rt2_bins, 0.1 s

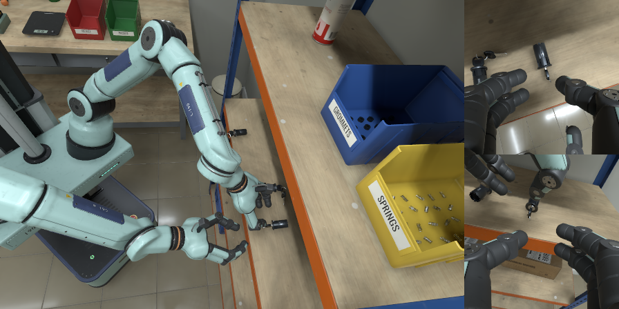R 741 183 51, 62 68 -39, 76 -63 12, 38, tips 0 -31 177, 15 29 178, -15 30 178. L 761 282 87, 50 27 -83, 49 -87 1, 38, tips 0 31 177, 15 -30 178, -15 -29 178. Camera 780 -73 810, -24 52 -82, 80 59 14

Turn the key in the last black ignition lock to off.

0 132 117 128 132 133 121 191 128 128 128 128 128 128 128 128 128 116 125 129 129 124 112 191 128 128 128 128 128 128 128 128 128
